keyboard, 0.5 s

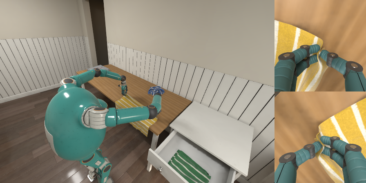R 233 805 876, 9 99 8, -95 11 -29, 0, tips 0 -6 142, 12 8 145, -12 7 145. L -115 803 1228, 10 99 8, 46 -12 88, 0, tips 0 8 143, 12 -8 144, -12 -9 145. Base. Camera 1666, 2 52 85, 100 -5 0

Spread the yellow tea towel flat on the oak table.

R> a13 f18 s14 k3 j3 L> a14 f17 s13 k2 j2
